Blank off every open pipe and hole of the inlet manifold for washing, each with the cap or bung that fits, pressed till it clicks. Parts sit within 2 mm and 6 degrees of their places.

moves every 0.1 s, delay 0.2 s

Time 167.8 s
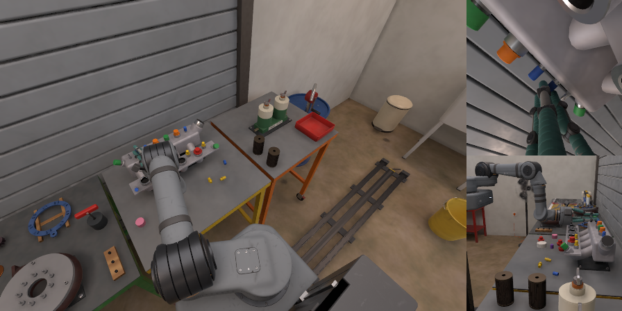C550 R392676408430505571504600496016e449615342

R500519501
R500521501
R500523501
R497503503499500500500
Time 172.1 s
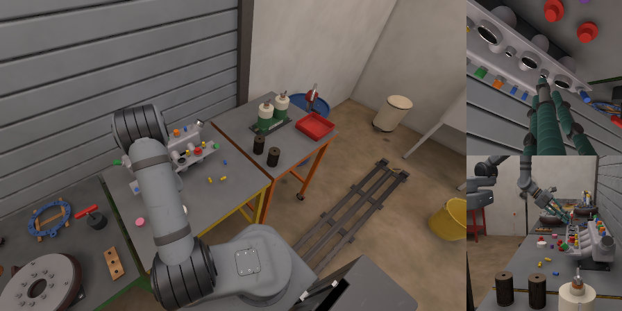C550 R421680372458570557522569431027e456569320

R531524465481512487500e494495491
R529527467482512487500e490501499
R527528470483511487500
R521528477486509489500
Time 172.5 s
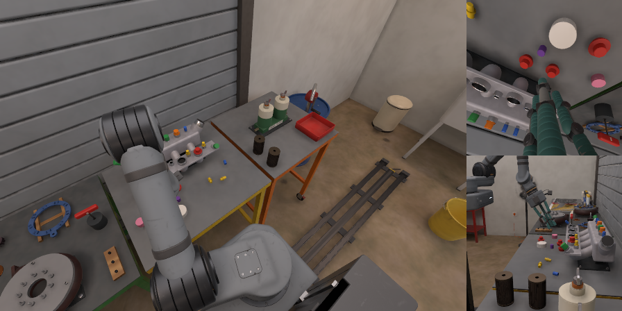C550 R434690356480589540519544412027e454567315

R513526487490507492500
R507521495495504495500
R502515500
R501508501
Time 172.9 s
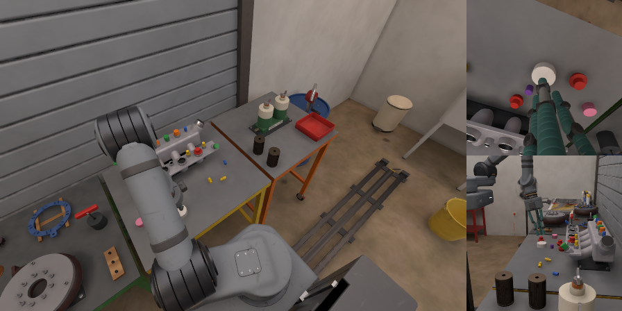C550 R442702348497597524512525404027e448573322

hold
R500499501500500500500
hold
hold
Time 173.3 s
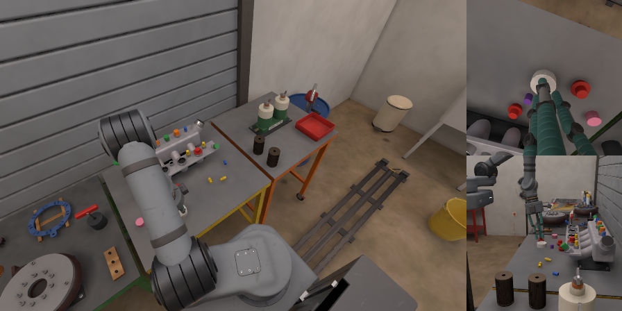C550 R442705348498597524512524404027e448575323

R500500499500500500540
R500500499500500500540
R500500500500500500540
R500500500500500500537
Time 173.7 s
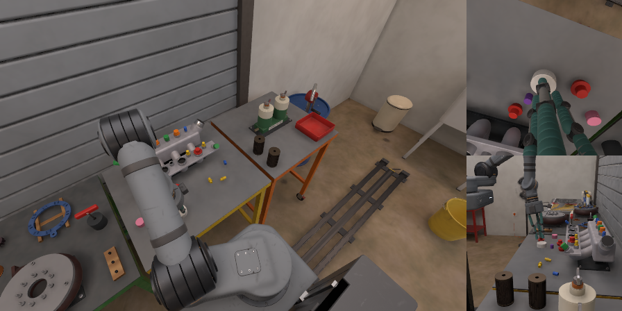C550 R442705348498597524512524404031e448575323

hold
hold
hold
hold
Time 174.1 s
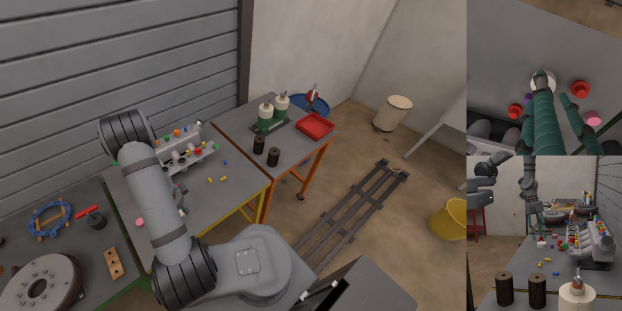C550 R442705348498597524512524404065e448575323

R500501501
R499506502
R499511503500500501500
R499513503
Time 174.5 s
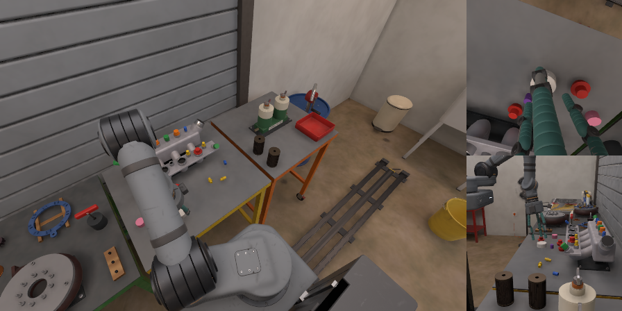C550 R442706348498597524512524404068e447576324

R499512503
R499512503
R499511503
R500508502
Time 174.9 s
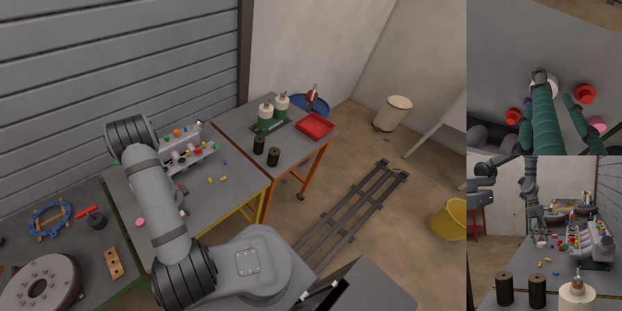C550 R442711350497597524512524404068e447581326

R500505501
R500502501
hold
hold
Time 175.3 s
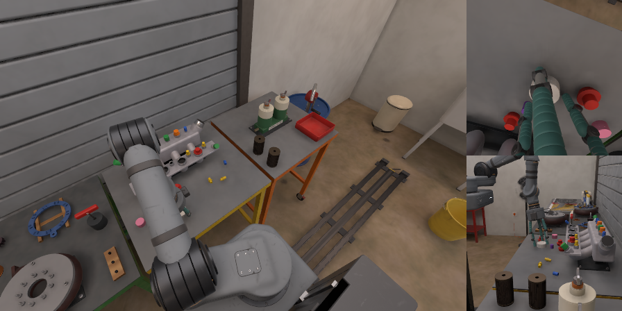C550 R442714350497597524512524404068e447584328

R500500500500500500460
R500500500500500500460
R500500500500500500460
R500500500500500500460
R500500500500500500460
R500500500500500500490
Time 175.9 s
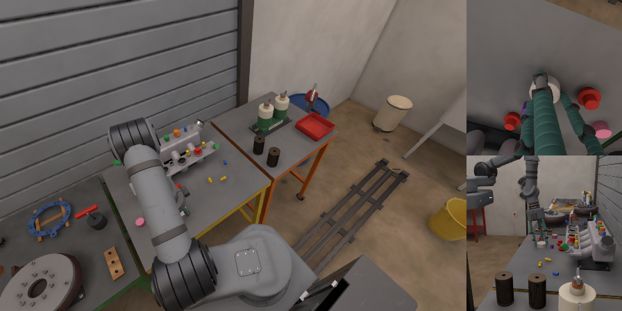C550 R442714350497597524511524404055e447584328

R500500500500500500490
R500500500500500500490
R500497500
R500491499
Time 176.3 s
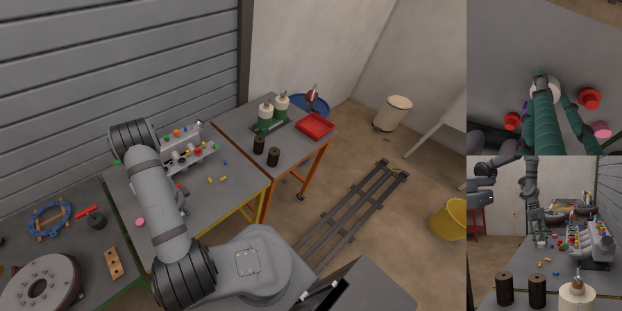C550 R442714350497597524512524404054e447584328

R500483499
R500474500
R500470500
R500470501
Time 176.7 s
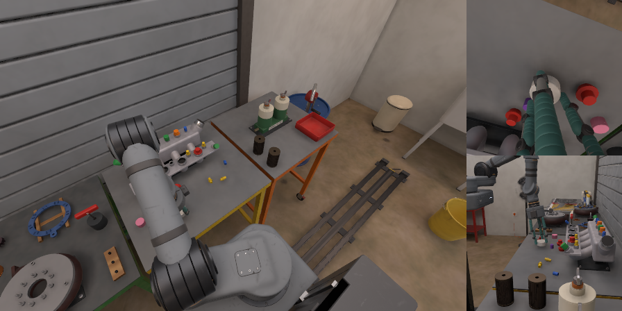C550 R442708350497597524512524404054e448577325

R500475501
R500482500
R500490499
R500496500
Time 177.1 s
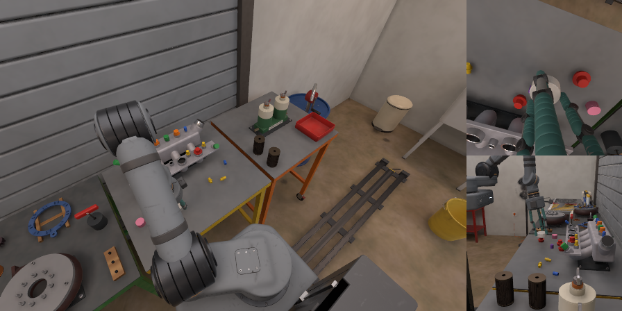C550 R442696350497597524511524404054e450566321

hold
hold
hold
B500494500
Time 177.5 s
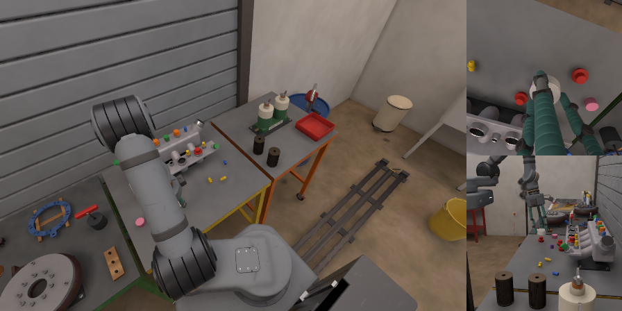C550 R442695350497597524511524404054e450565321

B500485500
B500474500
B500464500
B501454500
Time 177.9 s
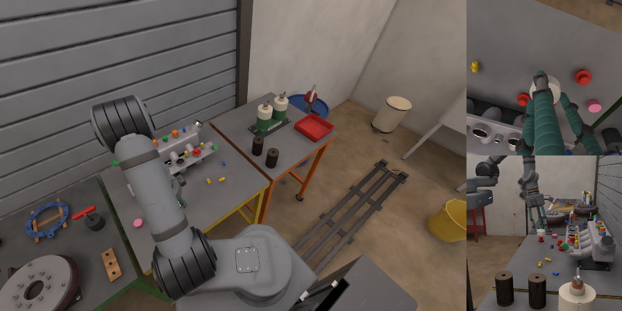C550 R442695350497597524512525404054e451565322

B501447500
B500441500
B500437500
B500434501
